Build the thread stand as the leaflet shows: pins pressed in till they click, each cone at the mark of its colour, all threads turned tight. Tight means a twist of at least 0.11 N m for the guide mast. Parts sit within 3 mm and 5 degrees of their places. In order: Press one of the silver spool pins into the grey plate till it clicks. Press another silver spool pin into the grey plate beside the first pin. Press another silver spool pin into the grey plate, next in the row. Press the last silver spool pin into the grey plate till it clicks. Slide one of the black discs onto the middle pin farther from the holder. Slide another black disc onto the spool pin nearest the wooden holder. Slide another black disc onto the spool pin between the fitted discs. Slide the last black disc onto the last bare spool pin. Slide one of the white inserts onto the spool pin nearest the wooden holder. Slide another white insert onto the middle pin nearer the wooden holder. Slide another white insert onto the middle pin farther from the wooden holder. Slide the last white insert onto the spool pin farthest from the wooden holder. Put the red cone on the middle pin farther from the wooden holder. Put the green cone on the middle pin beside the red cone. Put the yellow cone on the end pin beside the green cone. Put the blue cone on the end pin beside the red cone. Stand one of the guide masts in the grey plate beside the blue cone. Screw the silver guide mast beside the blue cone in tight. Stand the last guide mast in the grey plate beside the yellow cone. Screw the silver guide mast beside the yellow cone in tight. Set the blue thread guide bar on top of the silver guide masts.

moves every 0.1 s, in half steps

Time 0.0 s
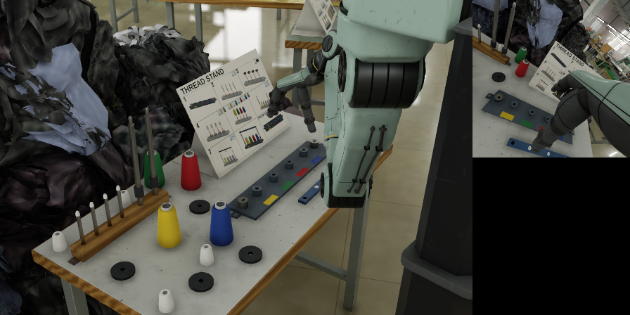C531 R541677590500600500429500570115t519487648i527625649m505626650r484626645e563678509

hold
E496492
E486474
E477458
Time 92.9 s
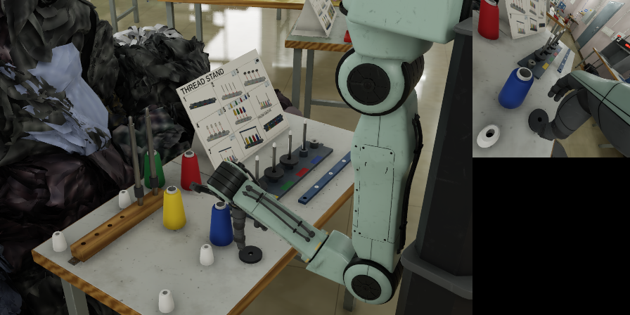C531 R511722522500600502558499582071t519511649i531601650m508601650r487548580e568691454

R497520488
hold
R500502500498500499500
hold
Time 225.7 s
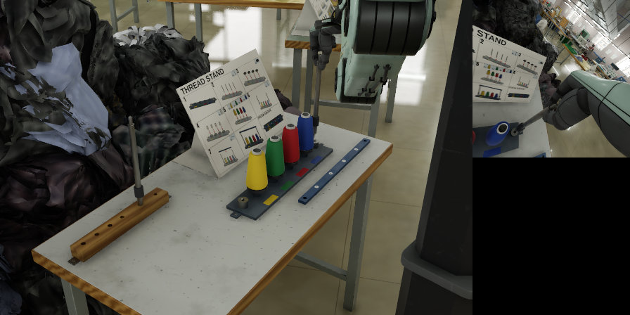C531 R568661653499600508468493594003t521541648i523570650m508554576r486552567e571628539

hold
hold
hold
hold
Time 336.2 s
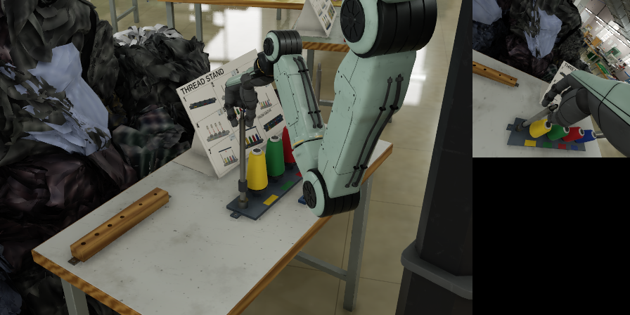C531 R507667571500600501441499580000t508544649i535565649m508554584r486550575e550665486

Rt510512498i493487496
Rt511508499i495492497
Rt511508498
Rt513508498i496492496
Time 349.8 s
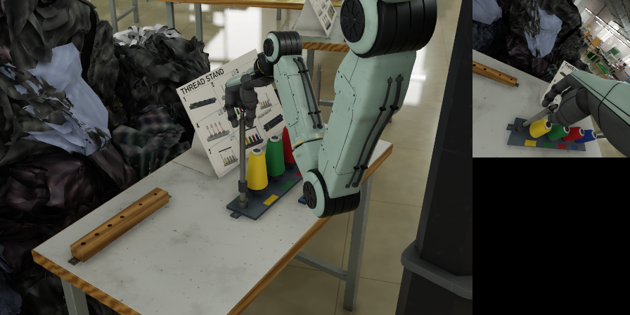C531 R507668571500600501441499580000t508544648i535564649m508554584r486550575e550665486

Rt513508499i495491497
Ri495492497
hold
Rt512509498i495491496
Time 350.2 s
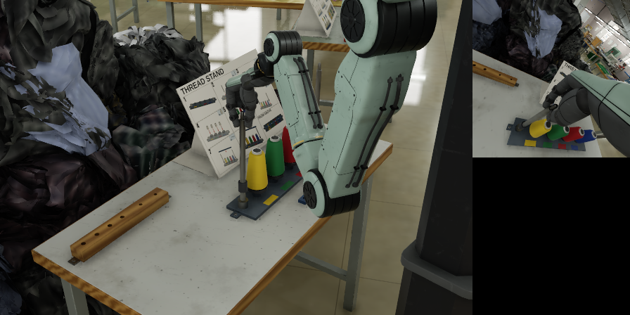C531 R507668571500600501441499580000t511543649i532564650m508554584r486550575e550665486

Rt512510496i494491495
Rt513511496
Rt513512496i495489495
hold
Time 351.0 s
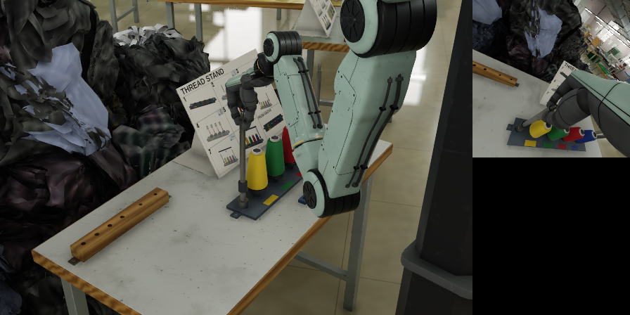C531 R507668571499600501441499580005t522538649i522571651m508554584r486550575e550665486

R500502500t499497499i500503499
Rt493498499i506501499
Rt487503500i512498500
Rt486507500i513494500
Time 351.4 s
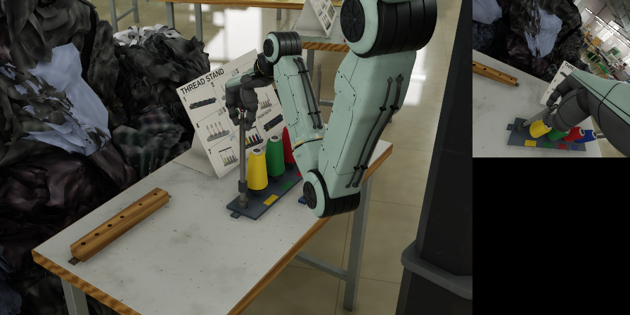C531 R507668571500600501441499580008t516536649i528573650m508554584r486550575e550665486

Rt491508500i508493500
Rt500509500i500491499
Rt508511499i495488497
Rt511513498i493487496
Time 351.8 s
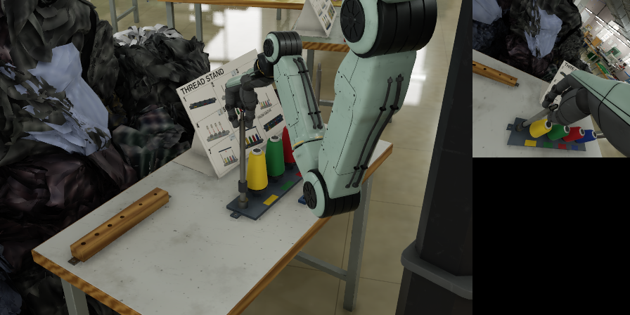C531 R507668571500600501441499580000t509545649i534563649m508554584r486550575e550665486

Rt512508499i495492497
Rt512508498
R500500500i496492496
Rt513510497
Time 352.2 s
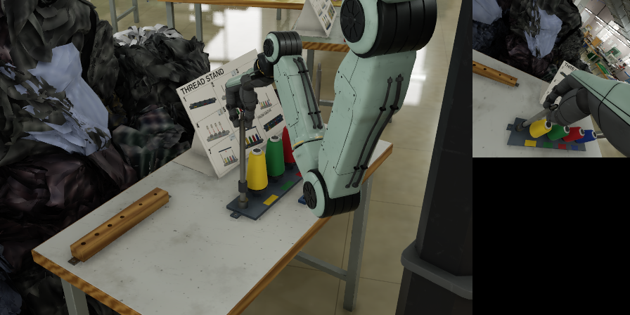C531 R507668571500600501441499580000t512543649i531565650m508554584r486550575e550665486

Rt512511496i495490495
Rt512512495i495489495
Rt512513495
Rt511515495i498487495
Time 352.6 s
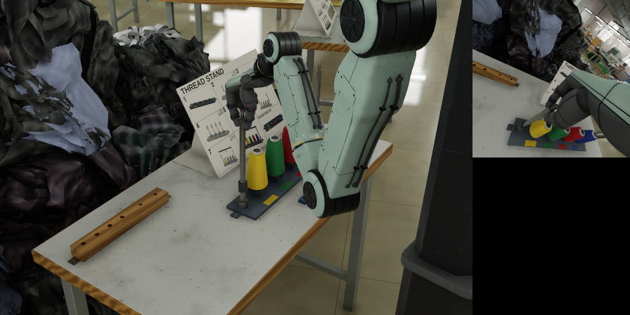C531 R507668571500600501441499580002t517540649i525568650m508554584r486550575e550665486

hold
Rt505499500i498502500
Rt503496500i498505500
hold
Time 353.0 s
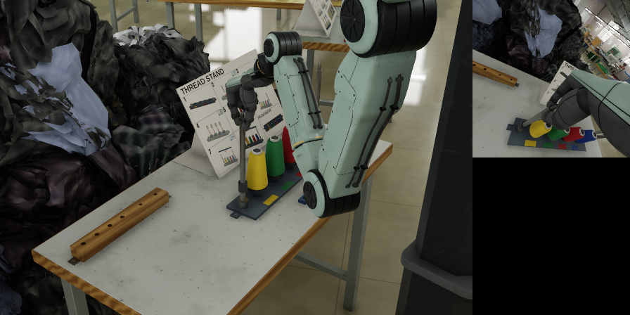C531 R507668571499600501441499580006t523538649i522571650m508554584r486550575e550665486

Rt495497500i503502500
Rt489501500i510499500
Rt485505500i513495500
Rt487507500i511493500
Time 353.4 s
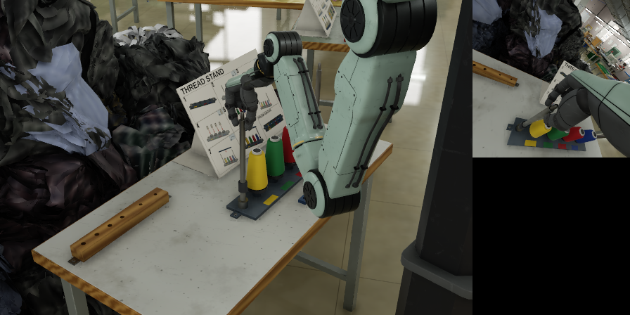C531 R507668571500600501441499580006t513537649i531571650m508554584r486550575e550665486

Rt496509499i504492499
Rt506511498i497489497
Rt511513498i493487496
Rt512508499i494491497
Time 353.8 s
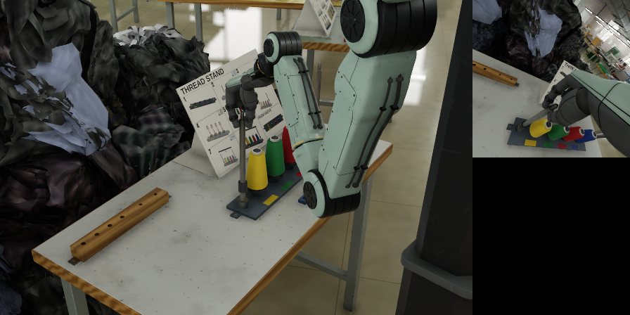C531 R507668571500600501441499580000t509545648i533562649m508554584r486550575e551665486

Ri495492497
Rt512508498i496492496
Rt513509497i496491495
Rt513510496i495491495
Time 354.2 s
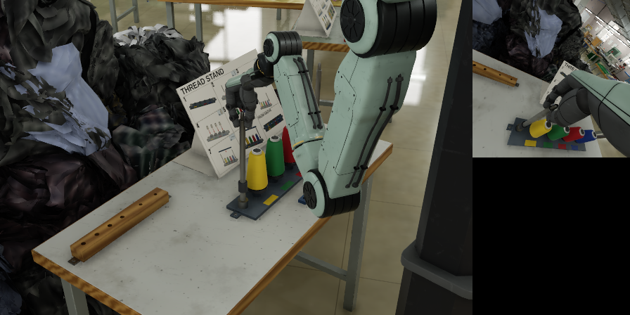C531 R507668571500600501441499580000t512543649i531565650m508554584r486550575e550665486

Rt513511496i495490495
Rt512513496i495489495
Rt511514495
hold
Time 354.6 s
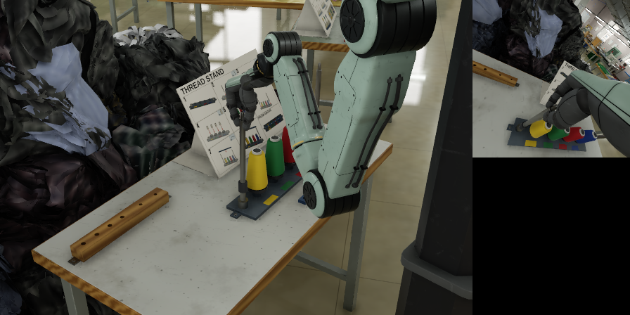C531 R507668571500600501441499580002t520540649i523568650m508554584r486550575e550665486

Rt503500500i498501500
Rt501497500i499503500
Rt500495500i499505500
Rt497496500i501503500
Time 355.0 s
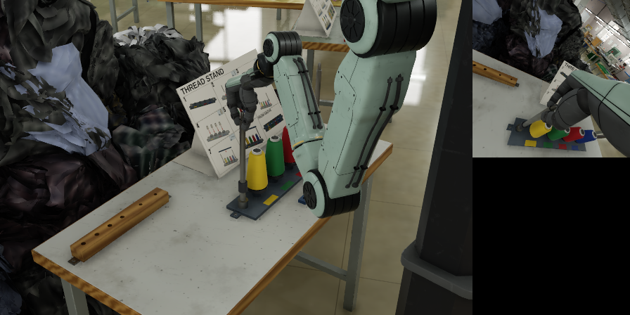C531 R507668571500600501441499580006t524538649i522572650m508554584r486550575e550665486

Rt491499500i507501500
Rt486504500i512496500
Rt486507500i513493500
Rt493508500i507492500
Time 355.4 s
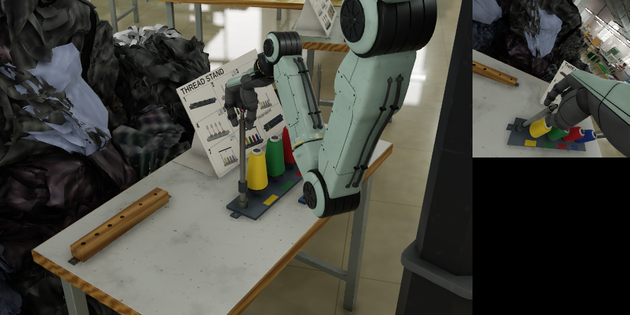C531 R507668571500600501441499581004t510539649i534570650m508554584r486550575e551665486

Rt502510499i499491498
Rt509512498i494488496
Rt511512498i493487496
Rt511508499i495492497
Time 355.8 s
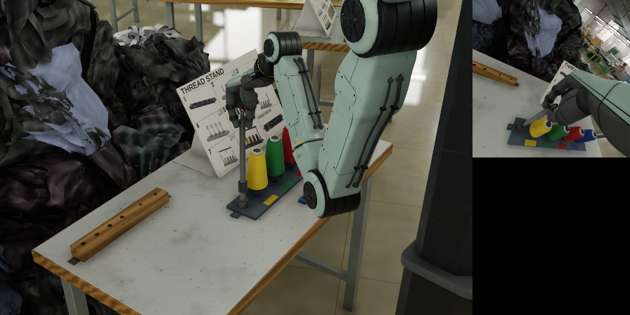C531 R507668571500600501441499580000t510545649i533563650m508554584r486550575e551665486

Rt511508498
R500502500t512508498i495492496
Rt513510497
Rt513511496i495490495
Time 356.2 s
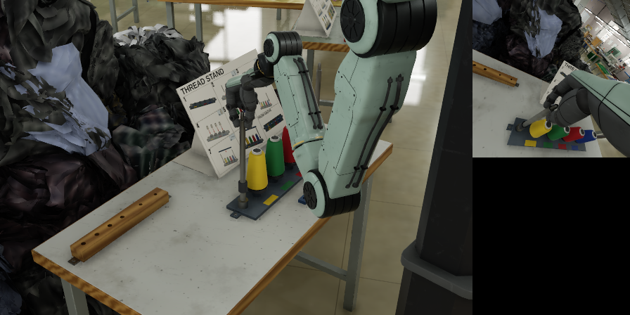C531 R507668571499600501441499580000t512543649i530565650m508554584r486550575e551665486

Rt513512496i495489495
hold
Rt511515495i498487495
hold
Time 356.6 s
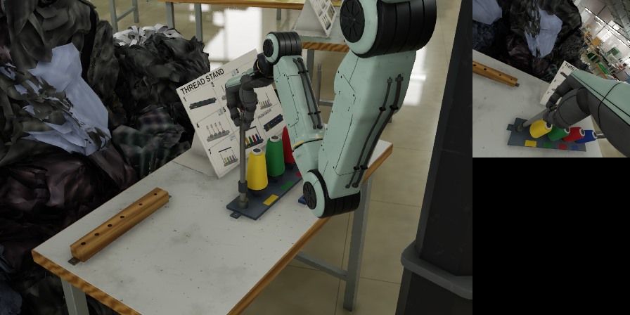C531 R507668571499600501441499580002t520540649i524568650m508554584r486550575e551665486

Rt504498500i498502500
Rt502495500i498505500
Rt500495500
R500500500t494497499i504502499
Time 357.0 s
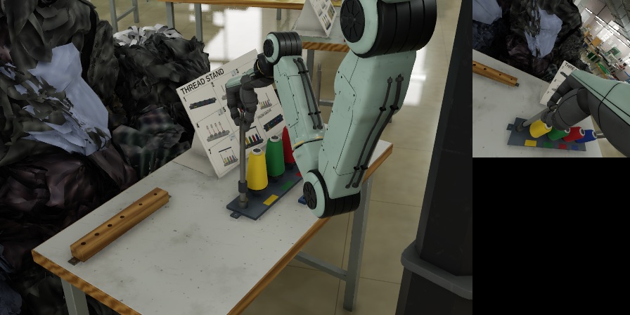C531 R507668571500600501441499580008t523536649i521573650m508554584r486550575e551665485

Rt488502500i511498500
Rt485506500i513495500
Rt489508500i509493500
Rt498509500i502492499
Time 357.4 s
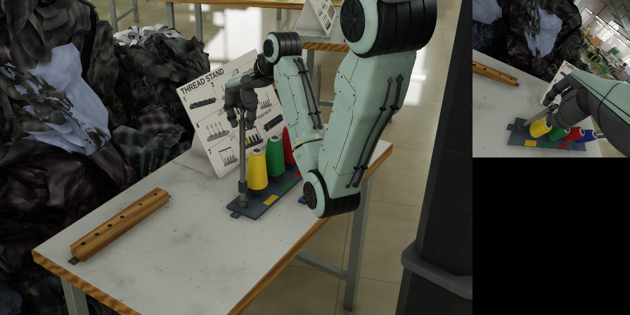C531 R507668571500600501441499580002t508540649i535568650m508554584r486550575e551665486

Rt507512499i496489497
Rt511513498i494487496
Rt512508498i495491497
Ri495492497
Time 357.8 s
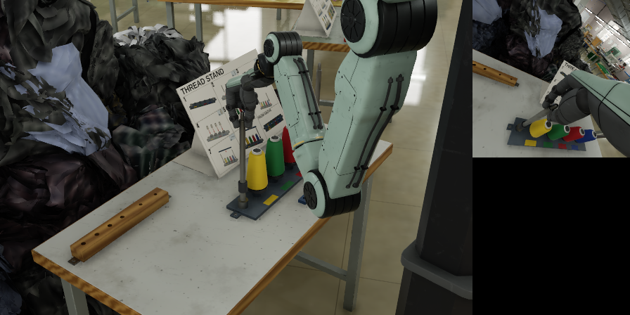C531 R507668571500600501441499581000t510545649i533563650m508554584r486550575e551665486

Rt512508498i495492496
Rt512510497i495492496
Rt513511496
Rt513512496i496490495
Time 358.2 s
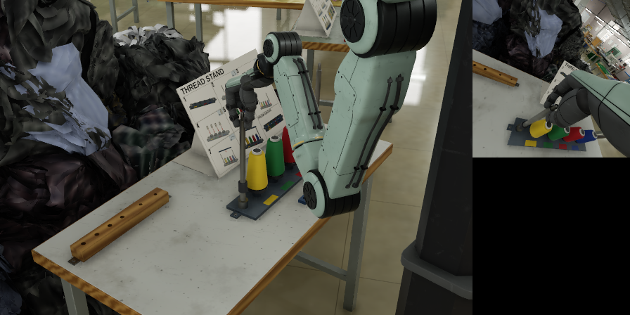C531 R507668571499600501441499580000t514541649i529566650m508554584r486550575e551665486

Rt512513495i496489495
Rt510514495i496488495
Rt508515495
Rt502499500i498501500
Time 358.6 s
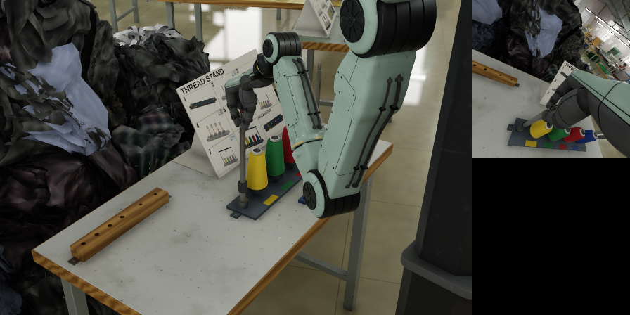C531 R506668571499600501441499580001t524541649i522568650m508554584r486550575e550665485

Rt500496500i499504500
Rt499495500i499505500
Rt495496500i502503500
Rt490500500i509500500
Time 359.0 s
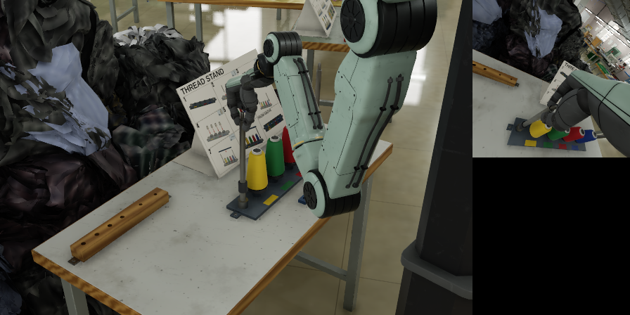C531 R507668571500600501441499581008t523536649i522573650m508554584r486550575e551665486

Rt485505500i513496500
Rt487507500i512493500
Rt494508499i505492499
Rt504510499i498490498
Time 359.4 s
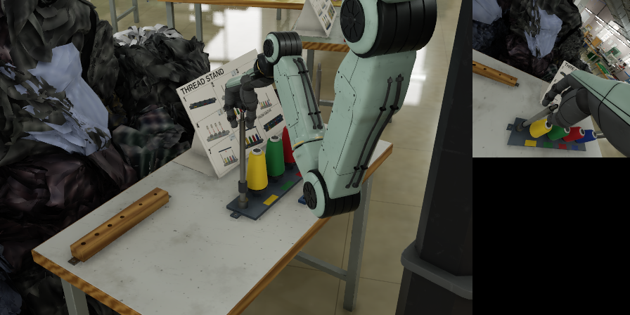C531 R507668571500600501441499580000t507542649i536566650m508554584r486550575e551665486

Rt510512498i493487496
Rt512508499i494491497
Rt512508499
hold
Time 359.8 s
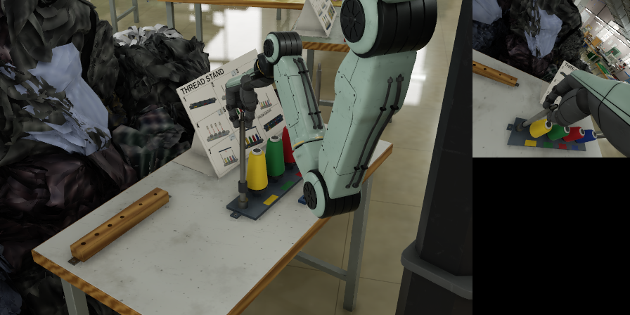C531 R507668571500600501441499580000t510544649i532563650m508554584r486550575e551665486

Rt512509498i496492496
Rt513510497i495491496
Rt513511496i494490495
Rt513512496i495489495
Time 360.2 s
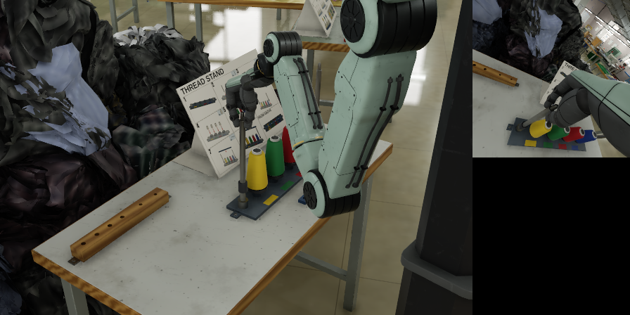C531 R507668571500600501441499580000t514541649i528567650m508554584r486550575e551665486

Rt512514495i496488495
Rt510515495
Rt504500500i498501500
Rt502498500i499503500
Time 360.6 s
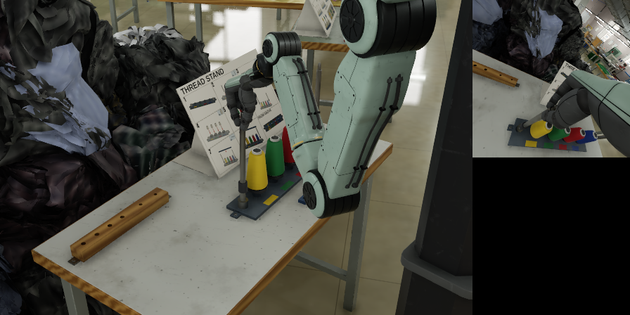C531 R506668571499600501440499580002t524540649i522568650m508554584r486550575e550665486

Rt500495500i499505500
Rt498496499i501504499
Rt492498500i506501500
Rt487502500i512498500
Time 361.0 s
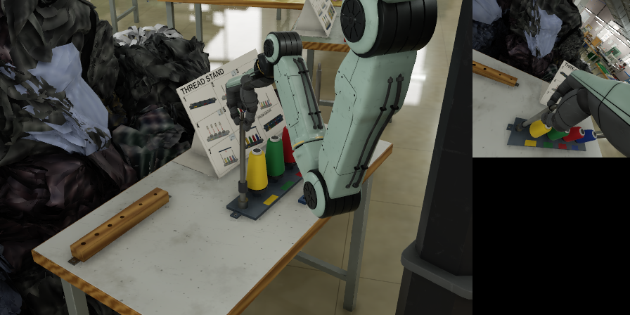C531 R507668571500600501441499581009t521536649i523573650m508554584r486550575e551665486

Rt486507500i513494500
Rt491508500i508493500
Rt500509500i500491499
Rt508511499i495488497
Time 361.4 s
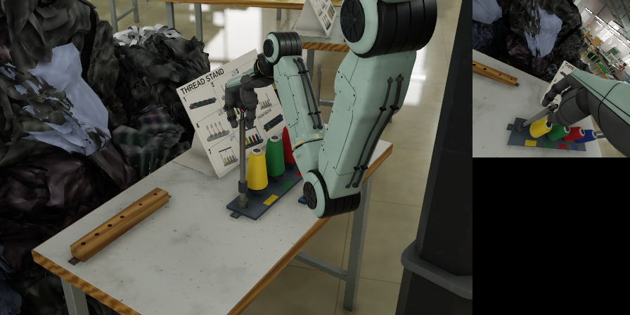C531 R507668571500600501441499580000t508543649i535565650m508554584r486550575e551665486

Rt511513498i493487496
Rt512508499i495492497
Rt512508498
R500502500i496492496
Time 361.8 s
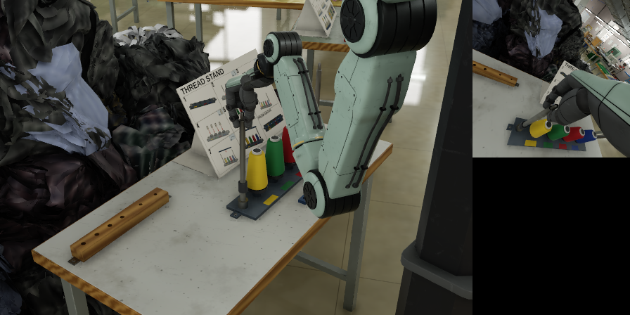C531 R507668571499600501441499580000t510544649i531563650m508554584r486550575e551665486

Rt513509497i495491496
Rt514510496i495491495
Rt514512496i495490495
R503500504t512513495i496490495
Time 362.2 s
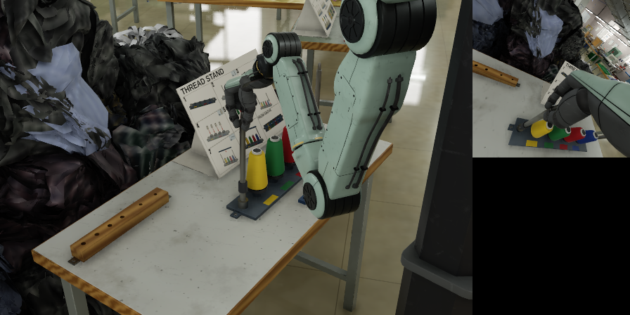C531 R506668570499600501440499580000t522542649i525565649m508554584r486550575e551665485

Rt507514495
Rt503511496
Rt497492502i498506502m500500501
Rt497488502i498509502
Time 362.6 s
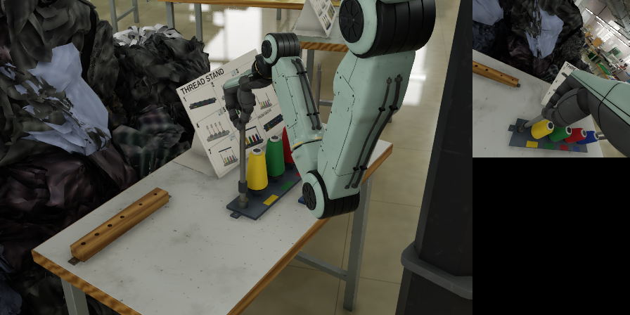C531 R506668570499600501440499580000t527544648i523567650m508553584r486550575e550665485

Rt496488502i498509501
Rt493494500i503504499
Rt488500500i509499500
Rt485505500i513495500
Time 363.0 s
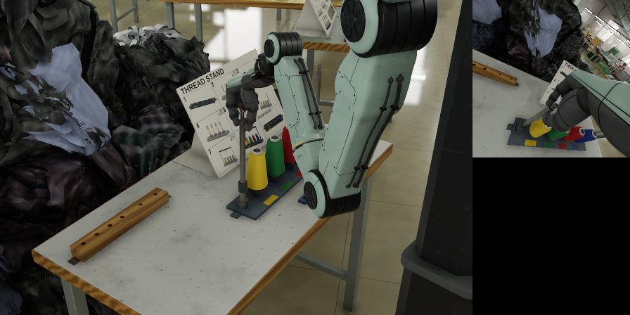C531 R507668571499600501441499581009t519536649i526573650m508554584r486550575e551665485

R498500499t487508500i511493500
Rt496509500i504492499
Rt505511499i496489498
Rt511513498i493487496
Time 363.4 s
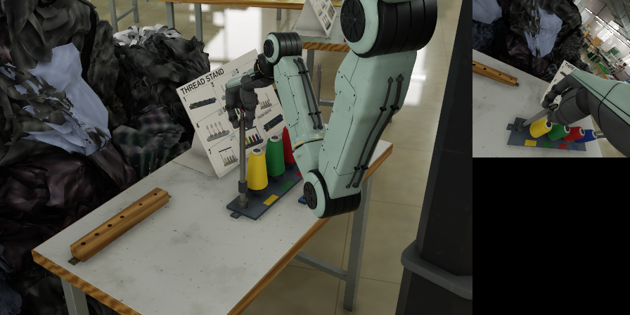C531 R507668571500600501441499581000t509545649i534563650m508554584r486550575e551665485

Rt512508499i494491497
hold
Rt513508498i496492496
Ri496491496
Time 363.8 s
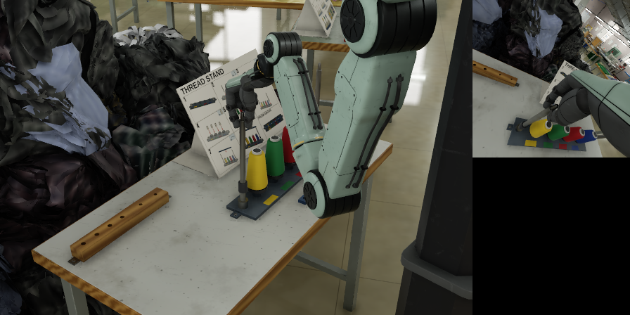C531 R507668571500600501441499580000t509544649i531564650m508554584r486550575e551665485

Rt514509497i495491496
Rt515510496i495491495
Rt514512495i496490495
Rt511514495i497489495
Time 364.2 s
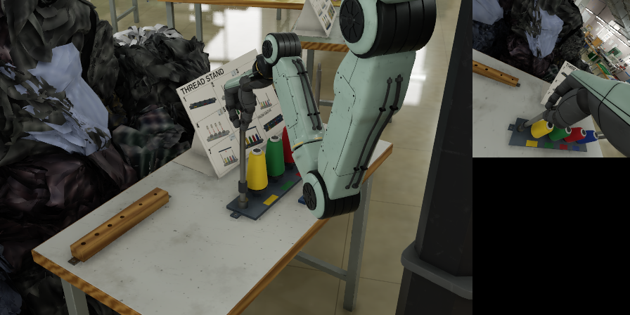C531 R506668570499600501440499580000t524543648i525565649m508554584r486550575e551665485

Rt505513496
Rt498509497i500490496
Rt497499500i500498499
R511498505t497490502i499506501
